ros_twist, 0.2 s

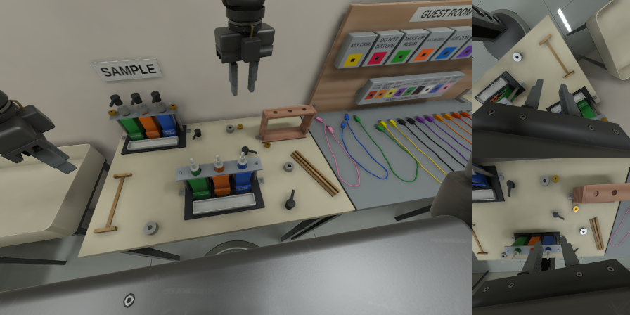R 493 -83 1094, -1 0 -100, 19 -98 0, 35. L 364 327 1037, 0 0 -100, 76 65 0, 33. Base. Camera 122 -10 1315, 58 -9 -81, -15 -99 0

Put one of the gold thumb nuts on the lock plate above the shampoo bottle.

right_twist: {linear: {x: 0.135, y: -0.023, z: -0.198}, angular: {x: 0.01, y: -0.03, z: 0.89}}
right_gripper: {position: 0.035}
left_twist: {linear: {x: 0.000, y: 0.000, z: 0.000}, angular: {x: 0.00, y: 0.00, z: 0.00}}
left_gripper: {position: 0.033}
cmd_vel: {linear: {x: 0.000, y: 0.000}, angular: {z: 0.00}}
